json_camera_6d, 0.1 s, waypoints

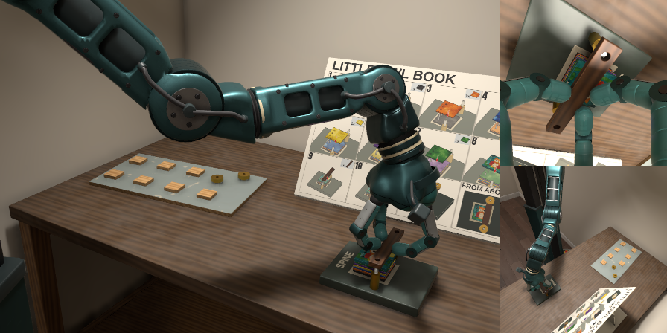R 201 124 798, -13 88 46, -84 -35 41, 20, tips 0 -23 137, 14 8 135, -14 8 135. Base. Camera 1330, 2 -92 -39
{"arm": {"position": [0.201, 0.124, 0.798], "rotation": [-0.519, 0.336, -0.786, -0.844, -0.346, 0.409], "gripper": 0.020, "thumb": [0.000, -0.023, 0.137], "index": [0.014, 0.008, 0.135], "middle": [-0.014, 0.008, 0.135]}, "base": [0.000, 0.000, 0.000]}

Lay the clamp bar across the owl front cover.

{"arm": {"position": [0.201, 0.132, 0.802], "rotation": [-0.519, 0.335, -0.787, -0.844, -0.343, 0.411], "gripper": 0.005, "thumb": [0.000, -0.017, 0.134], "index": [0.012, 0.007, 0.133], "middle": [-0.012, 0.007, 0.134]}, "base": [0.000, 0.000, 0.000]}
